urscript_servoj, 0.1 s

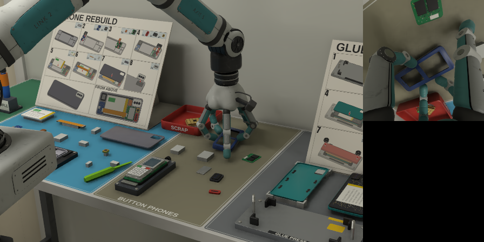R joints 27 54 75 0 51 -116, 637 -297 14, 0 0 -100, 3 100 0, 50, tips 0 -33 136, 99 -32 141, 19 27 135, -19 27 134, -98 -32 141. Torso joints 652. Base. Camera -682 -700 644, 86 34 -39, 35 -93 -4
servoj([0.4778, 0.9501, 1.3072, 0.0027, 0.8828, -2.0232])
rq_move(174)
set_thumb([0.000, -0.033, 0.136])
set_index([0.099, -0.032, 0.141])
set_middle([0.019, 0.027, 0.135])
set_ring([-0.019, 0.027, 0.134])
set_little([-0.098, -0.032, 0.141])
set_torso([0.652])
set_base([0.000, 0.000, 0.0000])

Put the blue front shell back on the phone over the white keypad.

servoj([0.4792, 0.9338, 1.3124, 0.0037, 0.8932, -2.0252])
rq_move(198)
set_thumb([0.000, -0.029, 0.133])
set_index([0.102, -0.033, 0.138])
set_middle([0.018, 0.024, 0.133])
set_ring([-0.018, 0.024, 0.132])
set_little([-0.102, -0.034, 0.138])
set_base([0.000, 0.000, -0.0001])
